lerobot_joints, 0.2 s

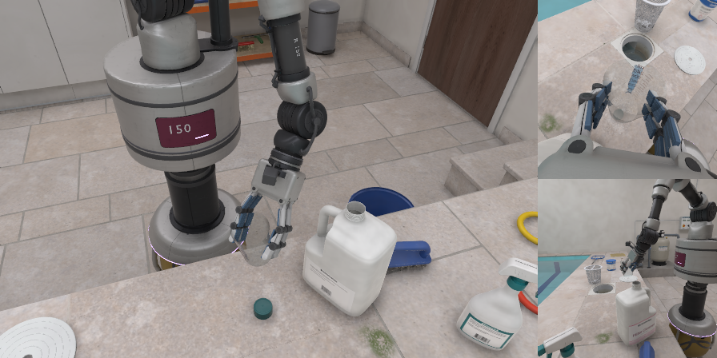R joints -26 55 107 -80 38 -27, 532 69 281, 39 -48 -78, -79 -61 -2, 67. Torso joints 77. Camera 1025 -65 898, -71 23 -66, 31 95 0
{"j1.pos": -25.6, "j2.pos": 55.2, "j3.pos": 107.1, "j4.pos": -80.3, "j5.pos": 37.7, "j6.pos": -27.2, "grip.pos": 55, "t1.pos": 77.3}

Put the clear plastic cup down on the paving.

{"j1.pos": -22.5, "j2.pos": 65.4, "j3.pos": 106.6, "j4.pos": -100.8, "j5.pos": 44.9, "j6.pos": -10.4, "grip.pos": 52, "t1.pos": 77.3}
